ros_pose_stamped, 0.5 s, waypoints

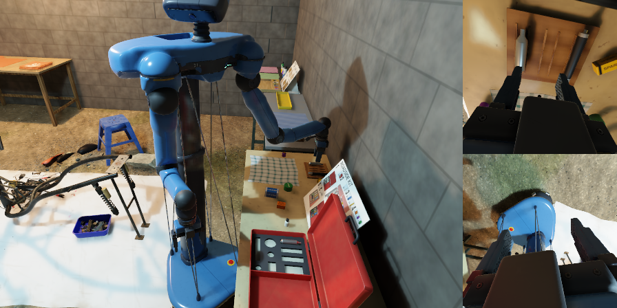R 298 -285 94, 0 0 -100, -34 -94 0, 94. L 238 687 91, 0 -1 -100, 68 -73 1, 56. Base. Camera 982 -692 980, -64 58 -51, 66 75 2
right_pose: {position: {x: 0.2977, y: -0.2845, z: 0.0943}, orientation: {x: -0.985, y: 0.173, z: -0.002, w: 0.000}}
right_gripper: {position: 0.0940}
left_pose: {position: {x: 0.2382, y: 0.6866, z: 0.0915}, orientation: {x: 0.930, y: 0.367, z: 0.000, w: 0.005}}
left_gripper: {position: 0.0556}
base: {forward: 0.0000, left: 0.0000, turn_left: 0.000}

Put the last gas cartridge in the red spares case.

right_pose: {position: {x: 0.2977, y: -0.2847, z: 0.0943}, orientation: {x: -0.985, y: 0.173, z: -0.002, w: 0.000}}
left_pose: {position: {x: 0.2205, y: 0.7260, z: 0.0753}, orientation: {x: 0.930, y: 0.367, z: 0.001, w: 0.001}}
base: {forward: 0.0000, left: 0.0001, turn_left: 0.000}
